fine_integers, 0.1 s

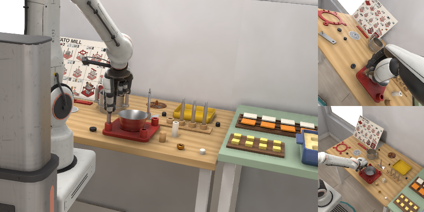R 497 -63 113, 4 2 -100, 97 25 4, 4, tips 22 53 176, 34 82 178, 9 76 178, -15 61 79, -31 60 72. Base. Camera -944 -441 596, 95 13 -30, 16 -98 8
49692,-6279,11273,19055,24733,544,397,2192,5343,17645,3438,8179,17821,892,7560,17774,-1460,6099,7902,-3129,5961,7193,0,0,0

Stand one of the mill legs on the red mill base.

49686,-6274,11262,19053,24735,540,573,2192,5192,17653,3436,8330,17826,892,7709,17776,-1498,6152,7863,-3032,5897,7198,-2,-4,0
